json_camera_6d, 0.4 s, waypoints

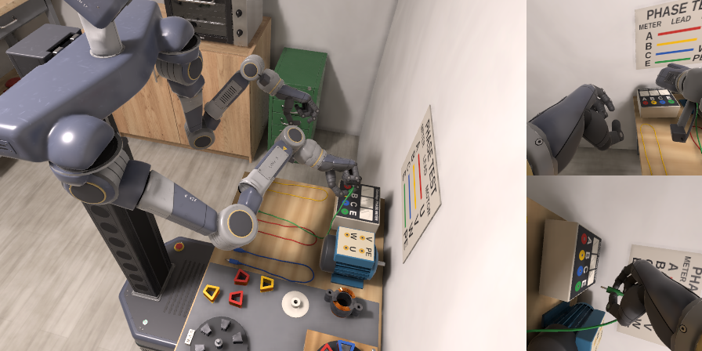R 250 56 995, 40 92 -3, 88 -38 29, 0, tips 18 36 106, 19 57 108, 6 45 63, -10 43 56, -22 42 51. L 129 -158 1108, 25 92 31, -97 23 8, 9, tips 18 -30 107, 18 -65 108, 7 -43 74, -10 -40 66, -22 -39 60. Base. Camera 1743, 1 -67 -74
{"right": {"position": [0.250, 0.056, 0.995], "rotation": [-0.251, 0.141, 0.958, 0.881, -0.377, 0.287], "gripper": 0.000, "thumb": [0.018, 0.036, 0.106], "index": [0.019, 0.057, 0.108], "middle": [0.006, 0.045, 0.063], "ring": [-0.010, 0.043, 0.056], "little": [-0.022, 0.042, 0.051]}, "left": {"position": [0.129, -0.158, 1.108], "rotation": [0.000, 0.319, -0.948, -0.969, 0.234, 0.078], "gripper": 0.009, "thumb": [0.018, -0.030, 0.107], "index": [0.018, -0.065, 0.108], "middle": [0.007, -0.043, 0.074], "ring": [-0.010, -0.040, 0.066], "little": [-0.022, -0.039, 0.060]}, "base": [0.000, 0.000, 0.000]}

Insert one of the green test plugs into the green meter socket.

{"right": {"position": [0.250, 0.081, 1.013], "rotation": [-0.188, 0.315, 0.930, 0.854, -0.416, 0.313], "gripper": 0.000, "thumb": [0.019, 0.046, 0.100], "index": [0.021, 0.047, 0.102], "middle": [0.006, 0.045, 0.062], "ring": [-0.010, 0.043, 0.055], "little": [-0.022, 0.042, 0.050]}, "left": {"position": [0.129, -0.158, 1.108], "rotation": [0.000, 0.319, -0.948, -0.969, 0.234, 0.079], "gripper": 0.009, "thumb": [0.017, -0.030, 0.107], "index": [0.018, -0.065, 0.108], "middle": [0.007, -0.043, 0.074], "ring": [-0.010, -0.040, 0.065], "little": [-0.021, -0.039, 0.060]}, "base": [0.000, 0.000, 0.000]}
